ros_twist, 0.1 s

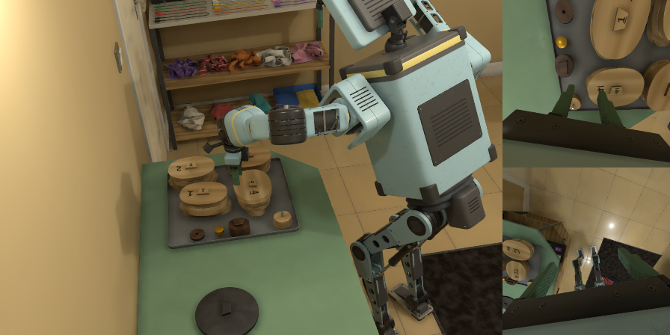R 513 -102 463, 0 0 -100, 0 -100 0, 110. L 277 548 192, 0 -1 -100, 71 -71 1, 42. Base. Camera -1004 1352 1395, 66 -44 -61, -60 -79 -8

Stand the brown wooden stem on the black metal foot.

right_twist: {linear: {x: 0.000, y: 0.000, z: 0.000}, angular: {x: 0.00, y: 0.00, z: 0.00}}
right_gripper: {position: 0.110}
left_twist: {linear: {x: -0.103, y: 0.093, z: -0.200}, angular: {x: 0.00, y: 0.01, z: 0.49}}
left_gripper: {position: 0.042}
cmd_vel: {linear: {x: 0.000, y: 0.000}, angular: {z: 0.00}}
